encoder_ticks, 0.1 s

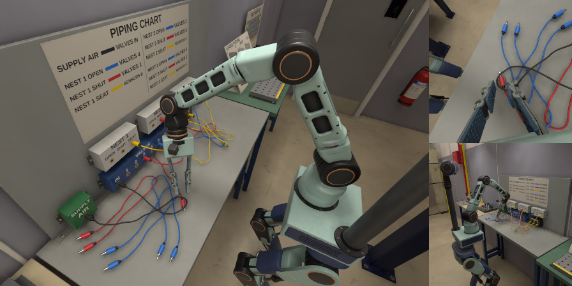R joints -18 31 -8 99 29 66 -134, 450 198 83, -27 33 -91, 77 64 0, 25. Torso joints 327. Base. Camera 204 568 696, 27 -69 -67, -90 -43 8
1843,2403,1960,3169,2373,2801,521,25,327,0,0,2048

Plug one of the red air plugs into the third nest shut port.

1842,2408,1962,3175,2373,2788,520,25,327,0,0,2048
